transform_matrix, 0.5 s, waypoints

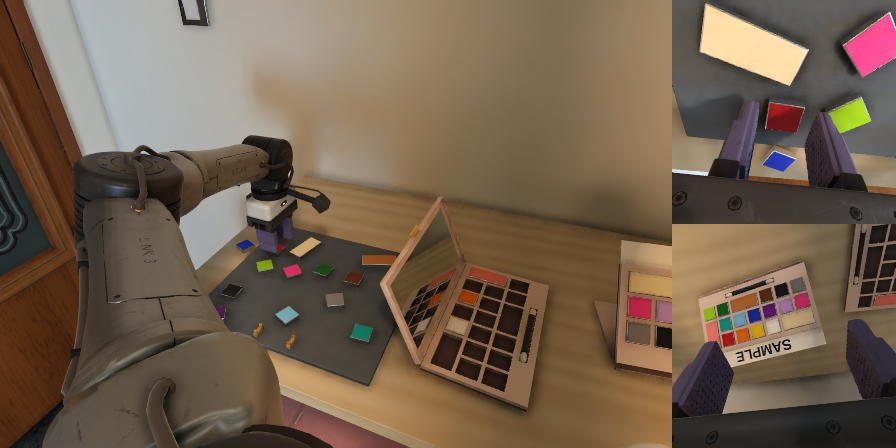R 515 -51 1088, 0 0 -100, 0 100 0, 94. L 576 581 822, 0 0 -100, -100 4 0, 41. Base. Camera 11 182 1290, 76 36 -54, 41 -91 -3
right matrix: -1.000 0.000 0.000 0.515 0.000 1.000 0.000 -0.051 0.000 0.000 -1.000 1.088; gripper: 0.094
left matrix: -0.041 -0.999 0.001 0.576 -0.999 0.041 0.004 0.581 -0.004 -0.001 -1.000 0.822; gripper: 0.041
base: 0.000 0.000 0.000

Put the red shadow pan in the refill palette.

left matrix: -0.033 -0.999 0.001 0.576 -0.999 0.033 0.004 0.579 -0.004 -0.001 -1.000 0.807; gripper: 0.001
